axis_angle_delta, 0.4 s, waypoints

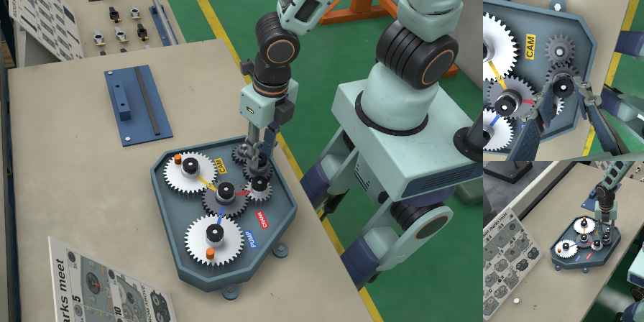R 299 -32 101, 0 0 -100, -91 -41 1, 31. Base. Camera 605 551 828, -27 -60 -75, -94 34 7

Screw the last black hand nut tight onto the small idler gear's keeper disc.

position: 0.0 0.0 0.0; rotation: 0.28 -0.86 0.43 0.2; gripper: 4.6
